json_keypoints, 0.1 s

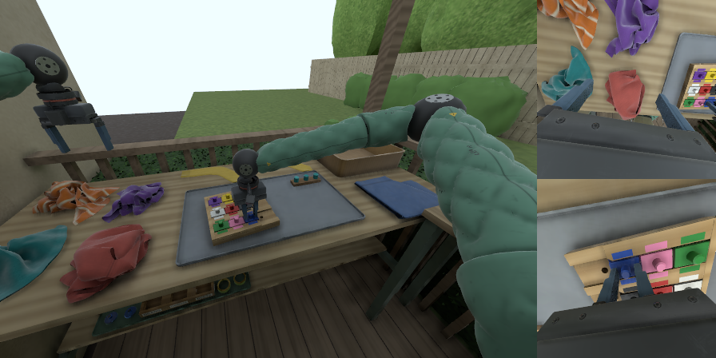R 638 -25 857, 0 0 -100, -23 97 0, 27. L 739 451 1107, 0 0 -100, 0 -100 0, 110. Camera 146 -12 1314, 84 -14 -53, -16 -99 0
{"right": {"points": [638.4, -25.3, 977.1, 643.9, -48.1, 857.0, 633.1, -2.0, 857.1]}, "left": {"points": [739.3, 451.0, 1227.2, 739.1, 385.9, 1107.2, 739.1, 515.9, 1107.1]}}

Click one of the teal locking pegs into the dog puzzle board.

{"right": {"points": [638.3, -25.2, 981.3, 643.8, -48.0, 861.3, 632.9, -1.9, 861.4]}, "left": {"points": [739.3, 450.7, 1227.1, 739.2, 385.8, 1107.1, 739.2, 515.8, 1107.1]}}
